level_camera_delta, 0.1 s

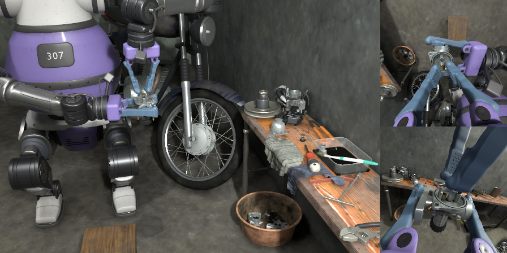R -114 406 1026, 100 1 9, 9 -1 -100, 84. L -137 352 1022, -5 100 7, -94 -3 -35, 12. Camera 615, -1 42 91, 100 3 0

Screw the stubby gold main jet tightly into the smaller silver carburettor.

R500500500500500500490 L499500501505479501500
